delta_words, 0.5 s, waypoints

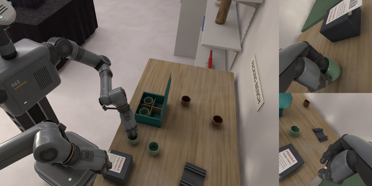R -149 670 282, -1 100 0, 100 1 8, 11, tips 16 33 124, 25 61 125, 6 61 124, -13 40 67. L -53 888 557, 17 99 1, -39 5 92, 2, tips 17 -35 123, 24 -53 124, 6 -53 123, -13 -40 60. Base. Camera 941, 0 72 69, 100 0 0

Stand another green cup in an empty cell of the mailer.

R down 1 open 1t500501500i500500500m500500501r500500500 L right 14 up 44 away 15 tipaway 0 close 2t502485495i499508497m500506497r500499498 B500500500
